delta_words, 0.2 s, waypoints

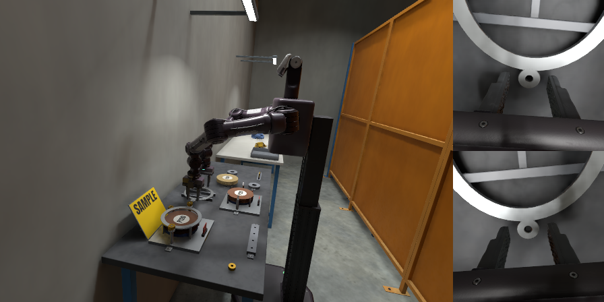R -103 586 1355, 0 100 0, -98 0 20, 46. L -146 586 1156, 0 100 0, 98 0 -21, 46. Base. Camera 624, 2 25 97, 100 -7 0

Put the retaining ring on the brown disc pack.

R down 9 L right 1 down 8 B500500500
